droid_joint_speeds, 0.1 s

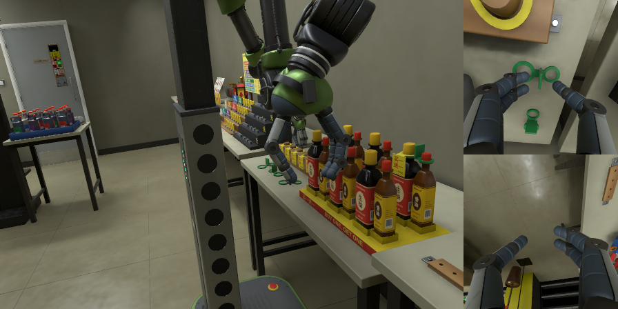R joints 97 5 114 -41 -104 -99, -40 -640 359, -3 -21 -98, 99 -17 1, 42, tips 0 -30 145, 12 29 147, -12 29 146. L joints 26 22 37 -48 -52 -85, 485 487 53, 0 0 -100, -4 100 0, 37, tips 0 28 145, 12 -26 147, -12 -26 147. Torso joints 836. Base. Camera -257 -1060 536, 22 93 -29, 96 -26 -10

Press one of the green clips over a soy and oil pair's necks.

[0.00, 0.00, 0.00, 0.00, 0.00, 0.00, 0.67, 0.000, 0.000, 0.000, 0.000, 0.000, 0.000, 0.000, 0.000, 0.000, 0.00, -0.01, 0.02, 0.01, 0.00, -0.01, 0.71, 0.000, 0.000, 0.000, 0.000, 0.000, 0.000, 0.000, 0.000, 0.000, 0.000, 0.000, 0.000, 0.00]
